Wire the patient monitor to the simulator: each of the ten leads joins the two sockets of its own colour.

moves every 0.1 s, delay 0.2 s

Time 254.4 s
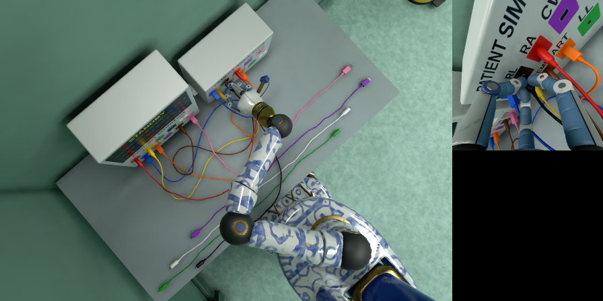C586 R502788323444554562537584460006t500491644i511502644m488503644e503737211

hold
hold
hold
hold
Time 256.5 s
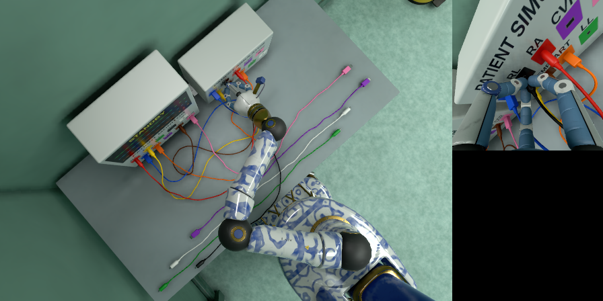C586 R501787324449555566544583466006t500492644i511503644m488503644e502738207

hold
hold
hold
hold
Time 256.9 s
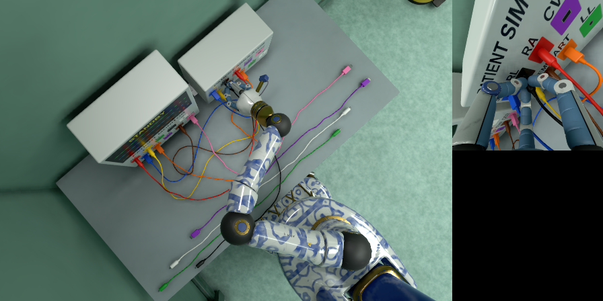C586 R501787324444555563537584460006t500492644i511503644m488503644e503734212

R499500501
hold
hold
hold
R500500500
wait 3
Rt500503499i479493487m520493487
R499500501i478493486m521492487
Rt500502500i486496493m513495493
Rt500500499i498499499m502499499
Rt500499500i501501500m499501500
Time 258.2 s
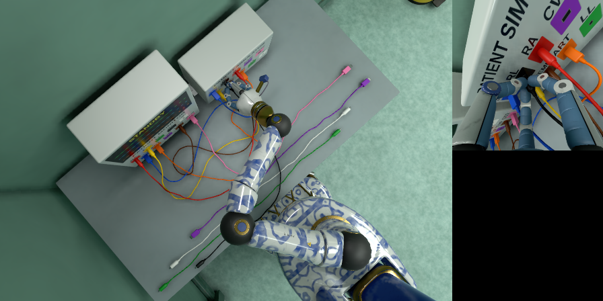C586 R501787323444554563537584460006t500491644i511503644m488503644e503734212

Rt500498500i501501500m499501500
Rt500497501i501501500m499501500
Rt500498500
R501501499501500501500
